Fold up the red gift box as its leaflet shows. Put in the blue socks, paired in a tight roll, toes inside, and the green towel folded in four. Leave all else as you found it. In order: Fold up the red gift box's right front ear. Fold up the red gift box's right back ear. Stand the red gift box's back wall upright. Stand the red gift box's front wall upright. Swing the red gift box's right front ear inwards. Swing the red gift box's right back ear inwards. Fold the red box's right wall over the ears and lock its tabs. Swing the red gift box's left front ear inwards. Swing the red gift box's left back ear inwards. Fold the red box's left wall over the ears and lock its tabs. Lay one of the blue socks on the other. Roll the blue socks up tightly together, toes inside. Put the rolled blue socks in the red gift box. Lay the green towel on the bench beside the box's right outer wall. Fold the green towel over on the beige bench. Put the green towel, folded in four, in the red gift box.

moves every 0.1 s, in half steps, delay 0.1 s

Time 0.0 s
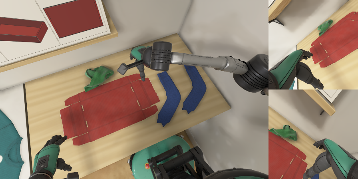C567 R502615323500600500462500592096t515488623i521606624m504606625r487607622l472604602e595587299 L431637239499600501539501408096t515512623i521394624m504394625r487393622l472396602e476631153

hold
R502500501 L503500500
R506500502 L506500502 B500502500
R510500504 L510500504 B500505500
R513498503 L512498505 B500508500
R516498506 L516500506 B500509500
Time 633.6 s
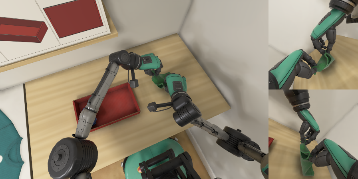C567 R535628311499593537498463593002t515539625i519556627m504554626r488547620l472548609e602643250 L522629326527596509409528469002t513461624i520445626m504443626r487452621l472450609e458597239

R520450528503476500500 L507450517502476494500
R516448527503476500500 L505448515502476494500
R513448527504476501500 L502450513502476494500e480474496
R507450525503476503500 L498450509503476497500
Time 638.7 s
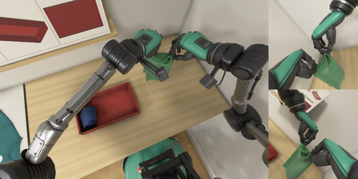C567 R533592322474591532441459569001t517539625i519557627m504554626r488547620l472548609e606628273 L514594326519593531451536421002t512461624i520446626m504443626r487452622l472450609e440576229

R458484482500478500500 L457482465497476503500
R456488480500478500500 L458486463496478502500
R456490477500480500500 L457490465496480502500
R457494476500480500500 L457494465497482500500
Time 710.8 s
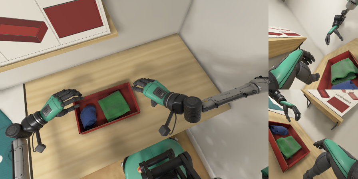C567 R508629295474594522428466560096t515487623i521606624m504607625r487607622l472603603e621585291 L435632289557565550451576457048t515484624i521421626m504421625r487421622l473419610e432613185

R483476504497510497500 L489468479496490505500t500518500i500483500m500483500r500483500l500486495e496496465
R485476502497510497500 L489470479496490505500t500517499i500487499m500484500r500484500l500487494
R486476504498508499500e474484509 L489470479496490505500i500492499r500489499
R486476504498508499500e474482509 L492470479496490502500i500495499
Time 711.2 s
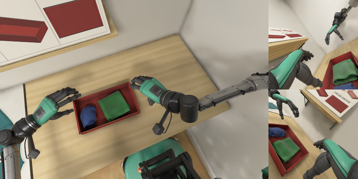C567 R505625295477595521431469565096t515487623i521606624m504607625r487607622l472603603e616583293 L432627286552568552452573452093t515507624i521399626m503399626r487399622l472400605e431611178

R487480502498508496500 L492470479496490502500e496484462
R487478502498508496500 L493470478497490503500e500492463
R489480504498508499500 L493472478497490503500e502492464
R490484502498508499500 L496478480497490503500e501492469
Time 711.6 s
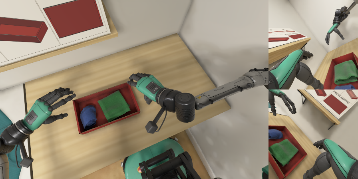C567 R503621296480596521434471569096t515487623i521606624m504607625r487607622l472603603e611580295 L430621282546571554454571446096t515512623i521396625m503394625r487393621l472396602e430608170

R492484501498506499500 L498480485499492502500e503494476
R494490500 L499486489499496502500e503498484
R497494500 L500492494e501500493
Le500500497
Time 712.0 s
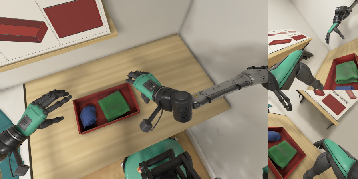C567 R501618297482596521437472572096t515487623i521606624m504607625r487607622l472603603e607578295 L430617278542572555456569443096t515512623i521396625m503394625r487393621l472396602e431607165

hold
L500498500
R500500500
hold
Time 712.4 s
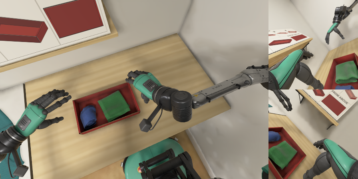C567 R501618297482596521437472572096t515487623i521606624m504607625r487607622l472603603e607578295 L430617278542572555456569443096t515512623i521396625m503394625r487393621l472396602e431607165

R500500500
hold
hold
hold
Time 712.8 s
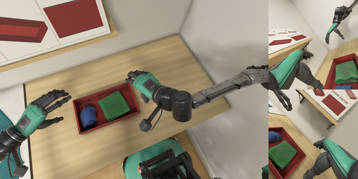C567 R501618297482596521437472572096t515487623i521606624m504607625r487607622l472603603e607578295 L430617278542572555456569443096t515512623i521396625m503394625r487393621l472396602e431607165

hold
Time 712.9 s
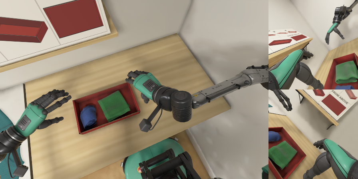C567 R501618297482596521437472572096t515487623i521606624m504607625r487607622l472603603e607578295 L430617278542572555456569443096t515512623i521396625m503394625r487393621l472396602e431607165

hold
hold
hold
hold
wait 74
done
